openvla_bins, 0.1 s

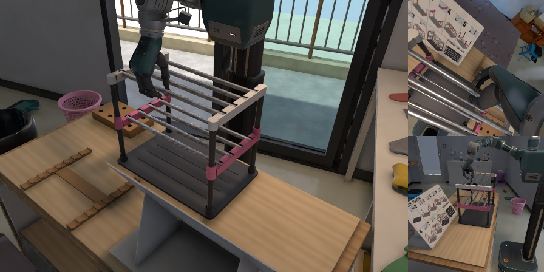R -114 -128 915, 26 61 75, -56 73 -39, 24, tips 15 28 124, 24 67 125, 6 67 125, -10 42 58, -22 41 53. Base. Camera 1536, 2 -82 -58

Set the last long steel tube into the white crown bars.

128 128 128 128 128 128 106 128 128 128 128 128 128 128 128 128 128 127 130 128 128 129 128 128 128
